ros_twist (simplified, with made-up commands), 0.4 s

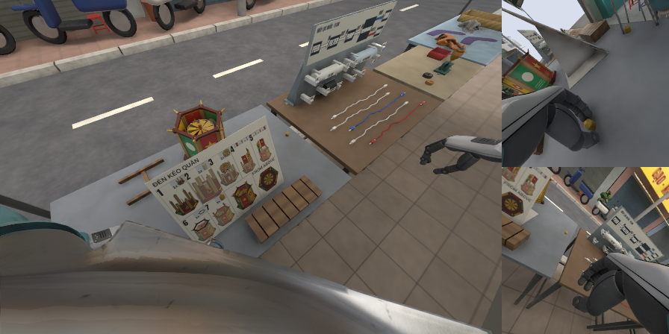R 520 -430 238, 3 -1 -100, 81 59 2, 21, tips 15 29 124, 24 65 125, 6 65 125. L 104 447 16, 0 0 -100, -84 55 0, 30, tips 15 -24 124, 24 -69 126, 7 -70 125. Base. Head 15 56. Camera 108 18 647, 54 15 -83, 26 -97 0

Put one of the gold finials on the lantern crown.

right_twist: {linear: {x: 0.000, y: 0.000, z: 0.000}, angular: {x: 0.00, y: 0.00, z: 0.00}}
right_gripper: {position: 0.022}
right_thumb: {thumb_x: 0.000, thumb_y: 0.000, thumb_z: 0.000}
right_index: {index_x: 0.000, index_y: 0.000, index_z: 0.000}
right_middle: {middle_x: 0.000, middle_y: 0.000, middle_z: 0.000}
left_twist: {linear: {x: 0.000, y: 0.000, z: 0.000}, angular: {x: 0.00, y: 0.00, z: 0.00}}
left_gripper: {position: 0.015}
left_thumb: {thumb_x: 0.000, thumb_y: -0.011, thumb_z: 0.003}
left_index: {index_x: 0.000, index_y: 0.021, index_z: 0.000}
left_middle: {middle_x: 0.000, middle_y: 0.016, middle_z: 0.000}
cmd_vel: {linear: {x: 0.000, y: 0.000}, angular: {z: 0.000}}
head: {pan: 0.00, tilt: 0.00}
